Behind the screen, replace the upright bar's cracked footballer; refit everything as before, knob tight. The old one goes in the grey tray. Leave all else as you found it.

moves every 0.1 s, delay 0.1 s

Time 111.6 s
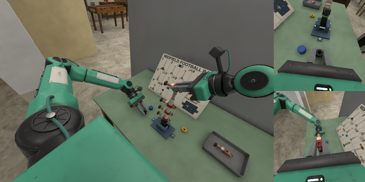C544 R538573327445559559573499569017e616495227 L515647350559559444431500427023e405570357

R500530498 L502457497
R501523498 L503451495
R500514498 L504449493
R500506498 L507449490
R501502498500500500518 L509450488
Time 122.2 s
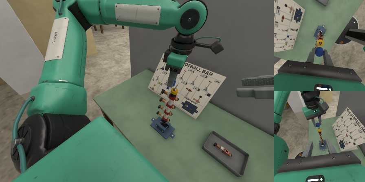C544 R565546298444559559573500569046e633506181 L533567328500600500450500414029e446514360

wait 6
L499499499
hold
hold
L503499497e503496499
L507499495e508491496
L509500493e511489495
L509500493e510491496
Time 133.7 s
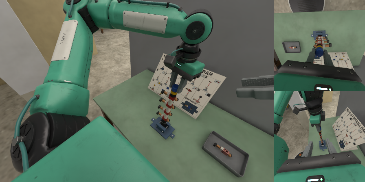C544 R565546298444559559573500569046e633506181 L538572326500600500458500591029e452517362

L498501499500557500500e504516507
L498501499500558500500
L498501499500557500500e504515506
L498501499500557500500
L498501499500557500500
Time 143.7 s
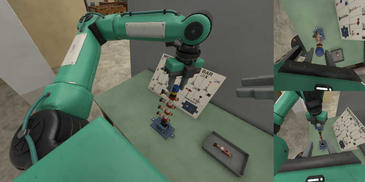C544 R565546298444559559573500569046e633506181 L538573325500600500595500531039e455529367

L499499499499448500500e497489496
L499499499500448500500
L499499500500448500500e498488495
L500499499500448500500
L499499499500448500500e498487494
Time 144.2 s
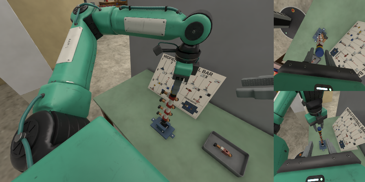C544 R565546298444559559573500569046e633506181 L538573326500600500517500598039e453521364

L499499499500448500500
L499499499500449500500e498486494
L500499499500448500500
L499499499500448500500e498486493
L499499500500448500500
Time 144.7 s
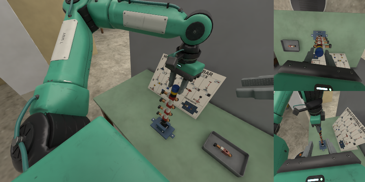C544 R565546298444559559573500569046e633506181 L538573325500600500435500576039e452515361

L499499499500448500500e498485492
L500499499500448500500
L499499499500448500500e499484490
L499499499500448500500
L499499499500449500500e499484489
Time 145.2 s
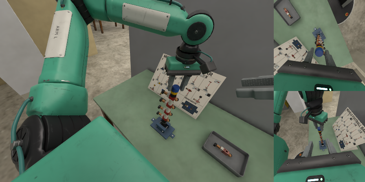C544 R565546298444559559573500569046e633506181 L538573325500600500401500489039e451506356

L499499500500452500485
L499500500500470499500
L499501499500493499500
L499501498500522500500
L499501498500545500500e504514510
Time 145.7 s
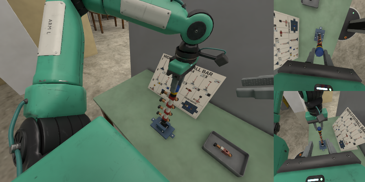C544 R565546298444559559573500569046e633506181 L538573326501600500427500431029e450501352

L499501498500555500494
L499501498500557500500
L499501498500557500500e503519512
L498501498500557500500
L498501498500557500500e503518510
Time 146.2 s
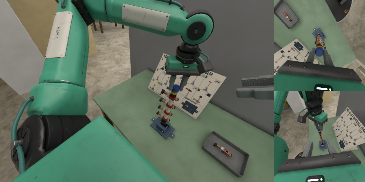C544 R565546298444559559573500569046e633506180 L538573326500600500404500528029e451511359

L498501498500557500500
L498501498500557500500e503517509
L498501499500557500500
L498501499500557500500e503516508
L498501499500557500500
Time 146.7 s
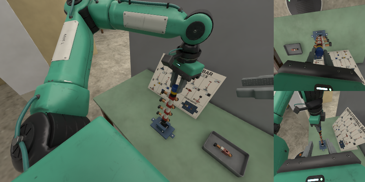C544 R565546298444559559573500569046e633506181 L538573326500600500466500594029e452518362

L498501499500558500500
L498501499500557500500e504516506
L498501499500557500500
L498501499500557500500e504514505
L498501499500557500500
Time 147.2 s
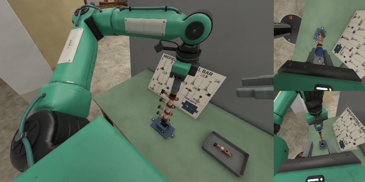C544 R565546298444559559573500569046e633506181 L538572325500600500564500576029e454525366

L498501499500558500500
L498501500500557500500e504513504
L498501500500557500500
L498501500500557500500
L499501500500557500500e504514504
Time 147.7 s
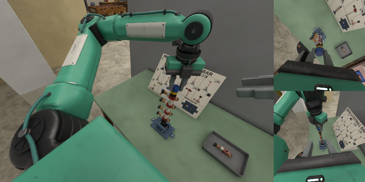C544 R565546298444559559573500569046e633506181 L538573326500600500596500472029e457534368

L499501500500557500500
L499501499500557500500
L499501499500557499500e504514503
L499501499500557499500
L499501499500557500500
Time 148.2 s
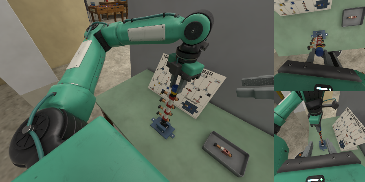C544 R565546298444559559573500569046e633506181 L538573325500600500524500403029e459540370

L499501499500554500500e504511502
L499501499500534500500
L499501499500513500500
hold
hold
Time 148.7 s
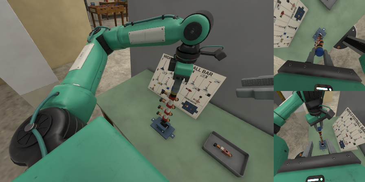C544 R565546298444559559573500569046e633506181 L538573326500600500464500407029e460543370

L499500499500501500510
L499499499500497500500
L499499499500478500500
L499499499500457500500
L499499500500446500500e496490498
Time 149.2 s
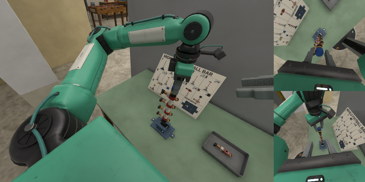C544 R565546298444559559573500569046e633506181 L538573325500600500477500403039e460542370

L499499500500445500500
L499499499500444500500e496487497
L499499499500445500500
L500499499500445500500
L499499499500444500500e497488497
